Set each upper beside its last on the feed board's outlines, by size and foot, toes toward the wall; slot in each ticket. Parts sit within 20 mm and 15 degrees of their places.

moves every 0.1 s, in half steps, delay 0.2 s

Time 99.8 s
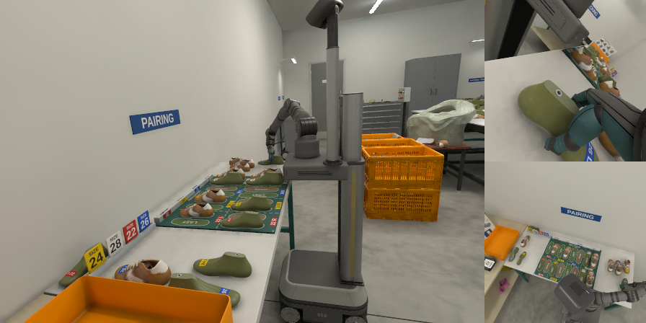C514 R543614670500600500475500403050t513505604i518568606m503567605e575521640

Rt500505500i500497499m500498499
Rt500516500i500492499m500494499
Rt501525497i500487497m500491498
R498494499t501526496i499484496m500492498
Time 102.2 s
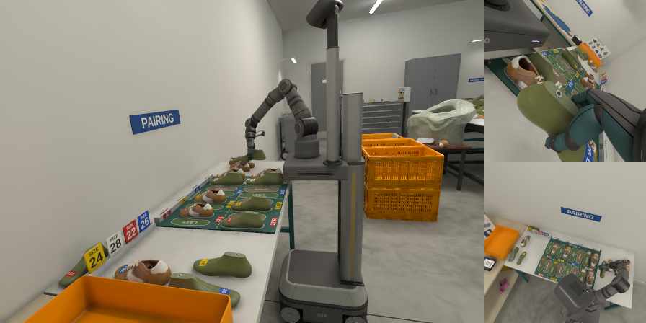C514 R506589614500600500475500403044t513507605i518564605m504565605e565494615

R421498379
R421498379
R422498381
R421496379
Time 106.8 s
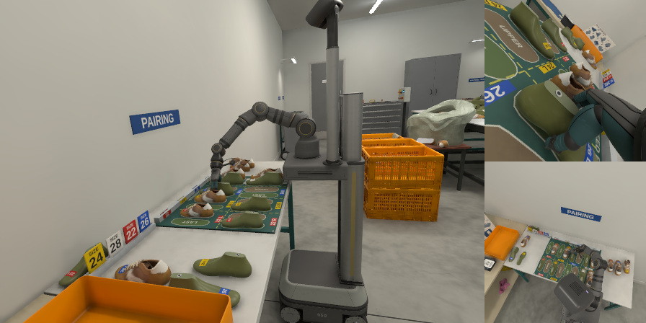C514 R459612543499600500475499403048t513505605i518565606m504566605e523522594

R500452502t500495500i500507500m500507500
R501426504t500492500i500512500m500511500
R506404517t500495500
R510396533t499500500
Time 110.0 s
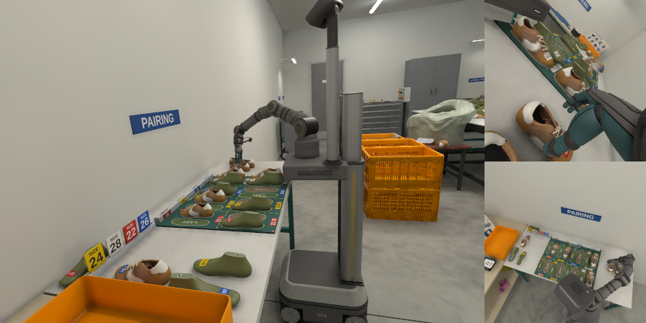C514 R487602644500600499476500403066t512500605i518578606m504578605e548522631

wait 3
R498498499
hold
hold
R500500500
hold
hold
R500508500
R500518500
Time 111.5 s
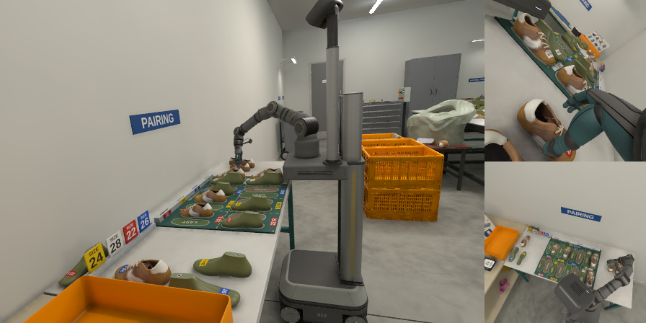C514 R487605644500600500476500403066t512500605i518578606m504578605e548523631

R500536500
R500524500
hold
R498506500
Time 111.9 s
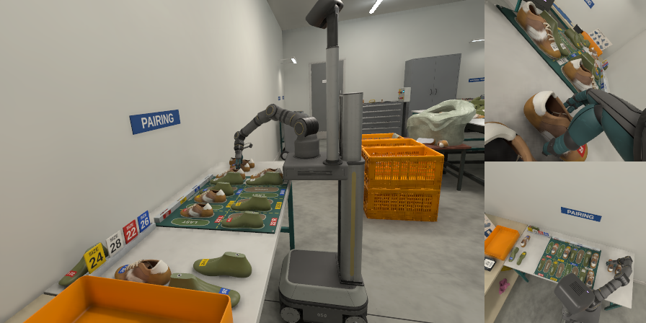C514 R487613644500600500476500403066t512500605i518578606m504578605e547527632

hold
hold
hold
Rt500501500i500498500m500497500
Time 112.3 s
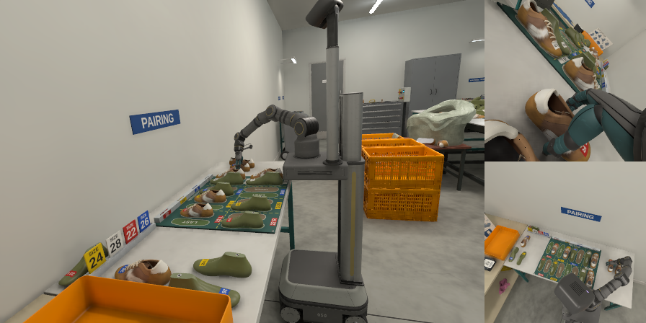C514 R486614644500600501476500403066t512500605i518578606m504578605e546528633

Rt500503500i500496500m500495500
hold
Rt500503500i500496500m500495500
Rt500503500i500496500m500495500
Ri500496500m500495500
Rt500503500i500496500m500495500
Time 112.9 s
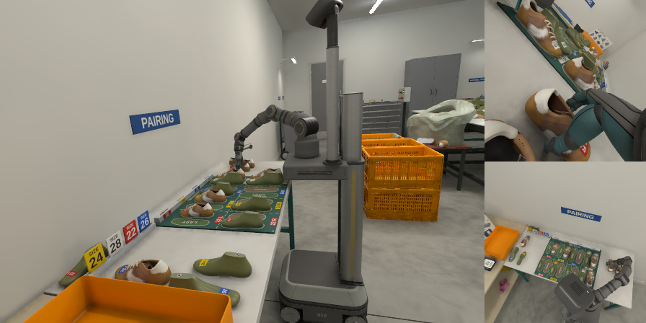C514 R486614644500600501476500403058t513503605i518574606m504573605e546528633

Ri500496500m500495500
Rt500503500i500495500m500495500
Rt500503500i500495500m500495500
Rt500498500i500495500m500499500
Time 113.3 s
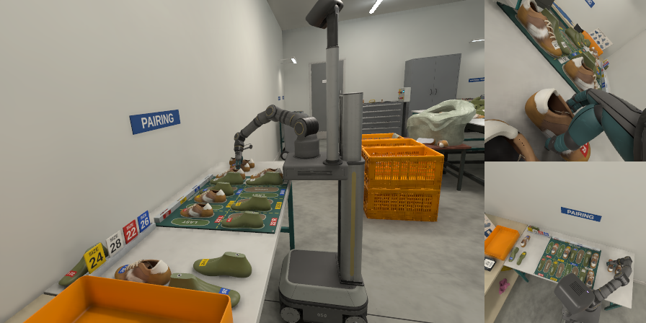C514 R486614644500600501476500403050t513506605i518569606m504567605e546528633

Ri500495500
Ri500494500
Rt500498500i500494500
Ri500494500
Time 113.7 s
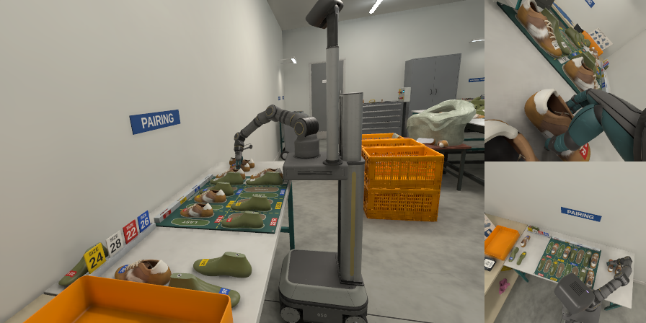C514 R486614644500600501476500403047t513505605i518563606m504565606e546528633

Rt500503500i500498499m500498499
Rt501510500i500497499m500496499
Rt501516499i499494498m500495499
R500498500i499493498
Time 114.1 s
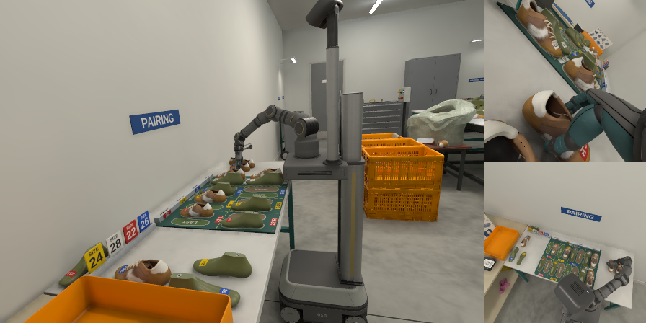C514 R486614644500600501476500403046t512503605i518558606m504564605e546528633

R500488500t501514499i499490498m500494499
R500476500
R500452500t500514499
R502428500
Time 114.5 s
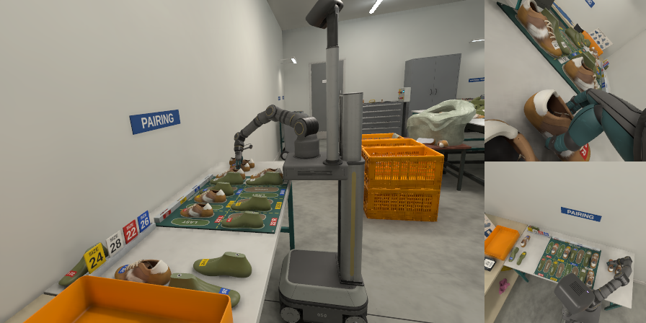C514 R486614644500600501476500403042t513506605i517559605m504563605e546528633

R508406492
R516394482
R534402461
R552420442498502499500
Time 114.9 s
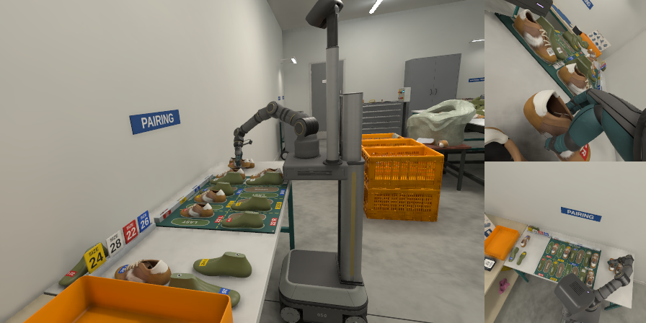C514 R487604644500600501476501403042t513506605i517558605m504562605e548522631

R568450424
R578476415
R575498418
R565512429
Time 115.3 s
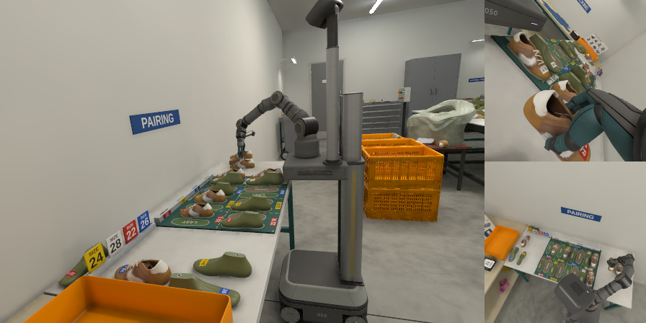C514 R493590636500600500475500403042t513506605i517558605m504562605e556507626

R545520450
R527522469
hold
hold
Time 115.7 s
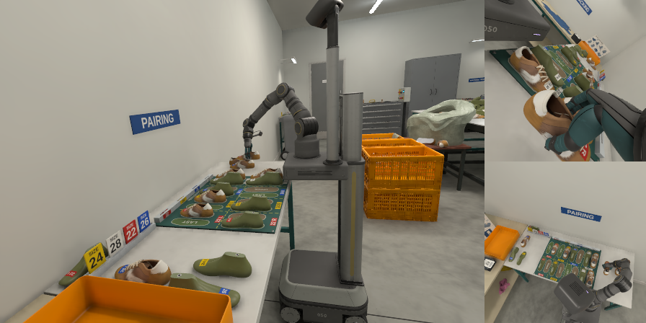C514 R504591625500600500475500403042t513506605i517558605m504562605e563498621

R502502500
hold
R500500500
hold
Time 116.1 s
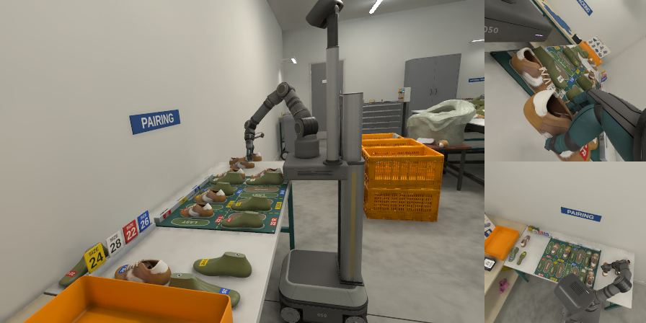C514 R506593623500600500475500403042t513506605i517558605m504562605e564498620

B500502500
B499506500
B497514500
B496522500
B494529500
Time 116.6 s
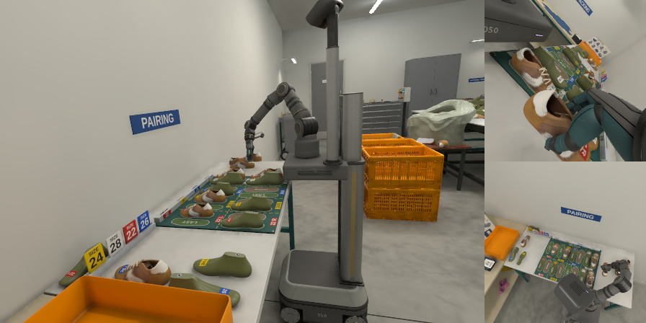C514 R506593622500600500475500403042t513506605i517558605m504562605e563498619

B493536500
B492543500
B491549500
B490554500
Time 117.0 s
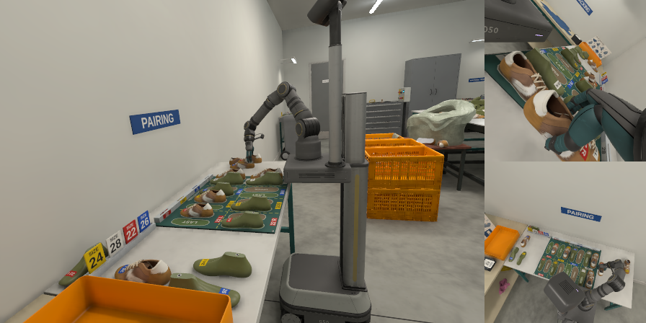C514 R505593610500600500475500403042t513506605i517558605m504562605e563498608

B489559500
B488563500
Rt499515499i500491498 B487567500
B487570500
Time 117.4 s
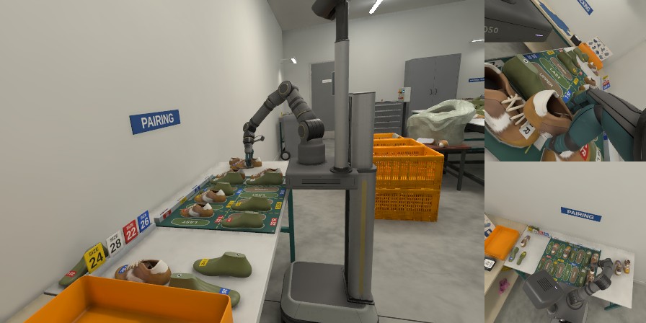C514 R503593588500600500475500403042t513506605i517558605m504562605e561498585

B486572500
B486573500
B486574500
B486574500
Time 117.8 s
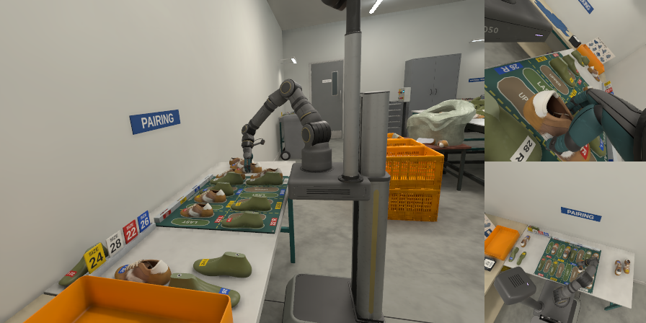C514 R501593558500600500475500403042t511506605i518558605m504562605e559498556

B486573500
B487570500
B488567500
B488564500
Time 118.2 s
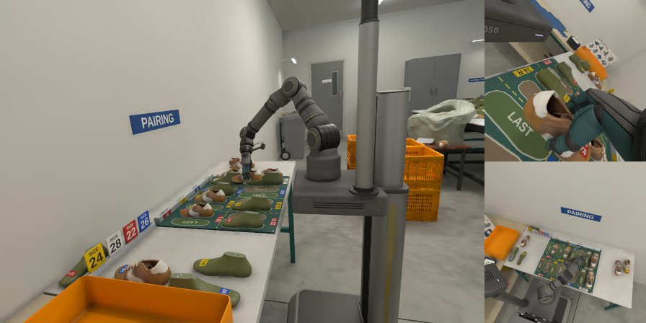C514 R499593527500600500475500403042t511506605i518558605m504562605e557498525

Rt502514499 B488560500
B489556500
B491550500
B492544500
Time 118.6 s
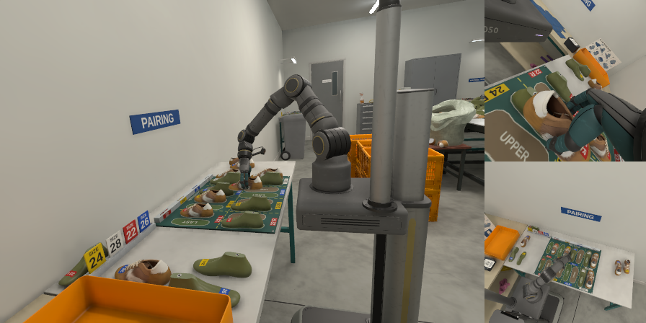C514 R497593500500600500475500403042t512506605i518558605m504562605e555498498

B493537500
B494530500
B496523500
B497516500
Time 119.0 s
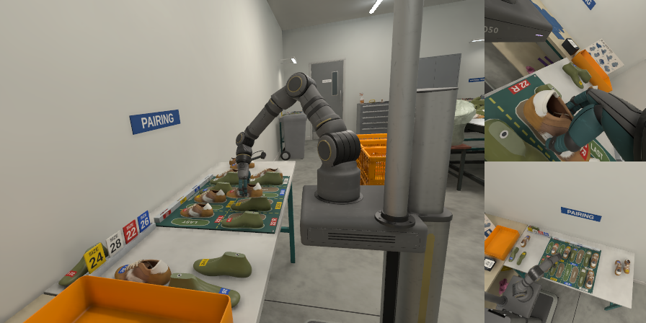C514 R496593480500600500475500403042t512506605i518558605m504562605e554498478

B498509500
hold
hold
hold
